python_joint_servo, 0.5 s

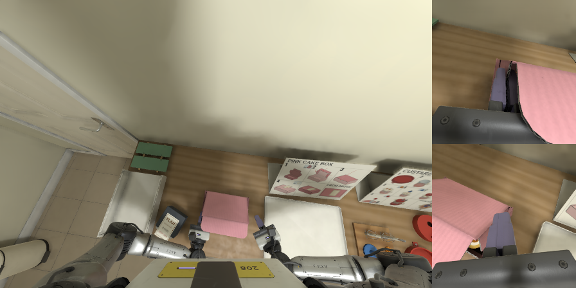R joints -4 56 -93 125 -70 -67 -88, 133 -191 195, 80 27 -53, 40 -91 14, 0. L joints 8 24 -112 92 -77 -97 -63, 148 66 127, 97 -14 -17, -14 -99 2, 2. Torso joints 749. Base. Head 0 69. Camera 216 0 932, 36 0 -93, 0 -100 0
right.servo_j([-0.070, 0.981, -1.631, 2.176, -1.226, -1.178, -1.534])
right.gripper.move(0.000)
left.servo_j([0.144, 0.417, -1.952, 1.603, -1.345, -1.691, -1.106])
left.gripper.move(0.002)
torso.move(0.749)
base.move(0.000, 0.000, 0.000)
head.move(0.000, 1.200)

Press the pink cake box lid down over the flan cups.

right.servo_j([0.201, 0.953, -1.676, 2.255, -0.682, -0.958, -1.975])
left.servo_j([0.144, 0.416, -1.952, 1.604, -1.343, -1.690, -1.107])
left.gripper.move(0.000)
